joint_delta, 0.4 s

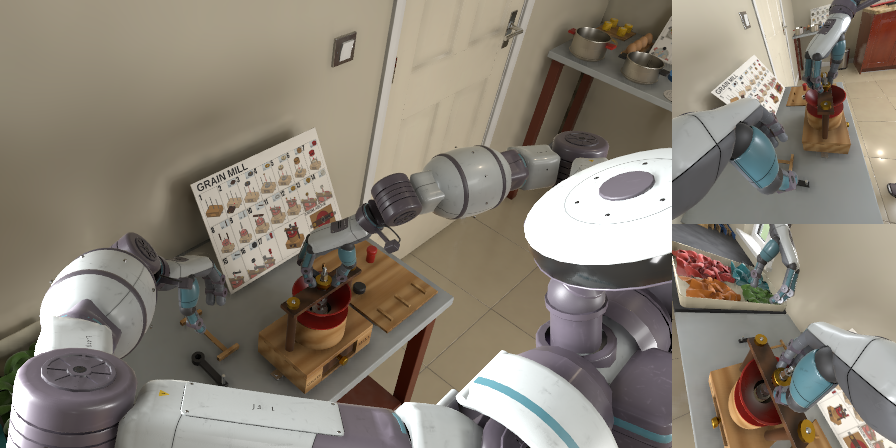R joints 95 56 -85 127 57 -56 38, 600 -91 992, 1 2 -100, 77 64 2, 25, tips 21 35 152, 34 82 155, 9 78 154. L joints 129 49 -128 97 -39 40 140, 678 161 1004, -27 -14 -95, -47 89 0, 56, tips 21 -20 153, 30 -97 155, 5 -96 155. Torso joints 496. Base. Camera -22 675 1992, 47 -59 -65, -72 -69 11

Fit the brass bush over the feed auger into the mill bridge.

R494502500503482504504485t503520494i498484495m500495498 L500500500499500500500499t500500500i500500500m500500500 B500500500
